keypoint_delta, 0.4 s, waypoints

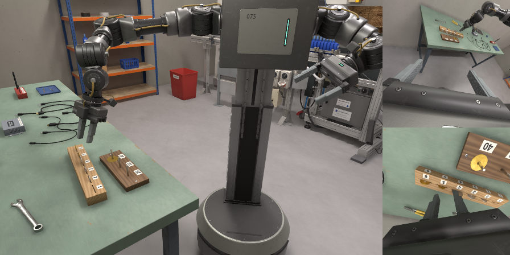R -372 424 822, -27 94 -20, 88 15 -45, 33. L 356 233 775, -87 50 -6, -21 -27 94, 110. Camera 1375, 0 42 91, 100 0 0

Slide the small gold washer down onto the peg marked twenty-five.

R487516499506505523471490482 L500500500
